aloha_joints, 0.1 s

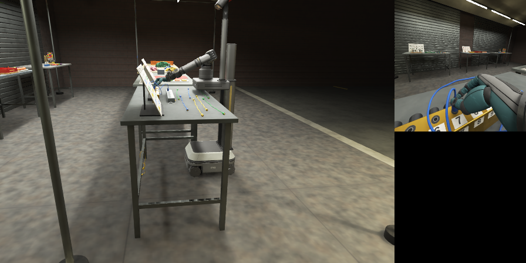R joints 86 -74 115 107 140 -2 -6, 537 262 909, 61 39 -69, 66 -73 16, 0, tips 18 35 103, 14 49 105, 5 37 53. Torso joints 575. Base. Camera 526 2427 1203, -15 -94 -31, -99 15 2
[1.493, -1.295, 2.011, 1.865, 2.437, -0.031, -0.101, 0.00, 0.018, 0.035, 0.103, 0.014, 0.049, 0.105, 0.005, 0.037, 0.053, 0.575, 0.000, 0.000, 0.000]

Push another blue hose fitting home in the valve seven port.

[1.503, -1.311, 2.029, 1.850, 2.440, -0.031, -0.097, 0.00, 0.013, 0.038, 0.102, 0.014, 0.043, 0.103, 0.005, 0.037, 0.055, 0.575, 0.000, 0.000, 0.000]
